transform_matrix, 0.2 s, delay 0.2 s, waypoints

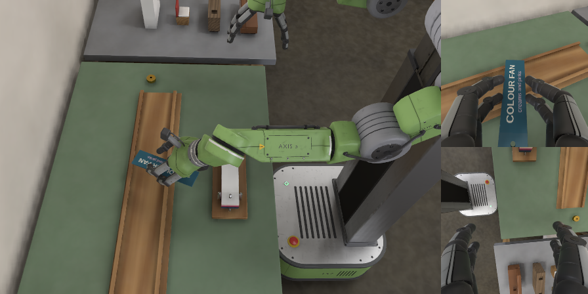R 344 -168 212, 10 9 -99, 99 -5 9, 126, tips 18 -74 147, 18 74 147, -18 74 147, -18 -74 147. L 593 148 86, 63 -27 -73, -40 -92 0, 33, tips 18 25 147, 18 -25 147, -18 -28 148, -18 28 147. Base. Camera 476 651 931, -3 -55 -84, -100 2 3
right matrix: 0.042 0.994 0.096 0.344 0.995 -0.051 0.091 -0.168 0.096 0.092 -0.991 0.212; gripper: 0.126; thumb: 0.018 -0.074 0.147; index: 0.018 0.074 0.147; middle: -0.018 0.074 0.147; ring: -0.018 -0.074 0.147
left matrix: 0.668 -0.402 0.626 0.593 -0.295 -0.916 -0.273 0.148 0.683 -0.002 -0.730 0.086; gripper: 0.033; thumb: 0.018 0.025 0.147; index: 0.018 -0.025 0.147; middle: -0.018 -0.028 0.148; ring: -0.018 0.028 0.147
base: 0.000 0.000 0.000

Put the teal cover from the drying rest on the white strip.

right matrix: 0.042 0.994 0.098 0.344 0.995 -0.051 0.091 -0.168 0.095 0.093 -0.991 0.212
left matrix: 0.546 -0.662 0.514 0.557 -0.481 -0.750 -0.454 0.148 0.686 0.001 -0.728 0.085; middle: -0.018 -0.019 0.145; ring: -0.018 0.018 0.144
